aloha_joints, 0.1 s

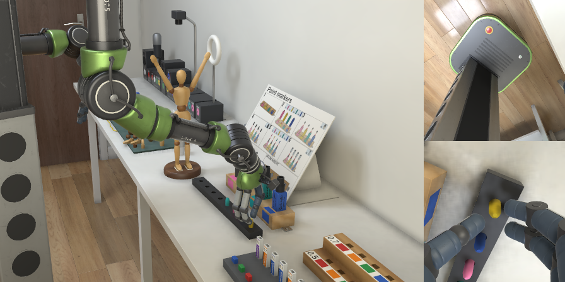R joints 13 -9 78 30 -35 134, 423 -268 51, 1 0 -100, -97 -23 -1, 17, tips 0 -17 145, 12 17 146, -12 16 146. L joints -2 -43 132 34 -67 119, 235 160 243, 0 0 -100, 57 -82 0, 126, tips 0 75 145, 12 -74 147, -12 -74 147. Torso joints 828. Base. Camera -415 -1144 697, 59 73 -34, 78 -63 1
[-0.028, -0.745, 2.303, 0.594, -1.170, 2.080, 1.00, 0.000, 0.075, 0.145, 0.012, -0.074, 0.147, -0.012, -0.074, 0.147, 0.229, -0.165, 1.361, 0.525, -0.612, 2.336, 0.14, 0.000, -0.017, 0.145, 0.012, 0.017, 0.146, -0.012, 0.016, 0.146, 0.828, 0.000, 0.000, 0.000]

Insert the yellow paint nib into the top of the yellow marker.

[-0.028, -0.745, 2.303, 0.594, -1.170, 2.079, 1.00, 0.000, 0.075, 0.145, 0.012, -0.074, 0.147, -0.012, -0.074, 0.147, 0.228, -0.150, 1.313, 0.550, -0.584, 2.305, 0.16, 0.000, -0.020, 0.145, 0.012, 0.018, 0.147, -0.012, 0.018, 0.146, 0.828, 0.000, 0.000, 0.000]
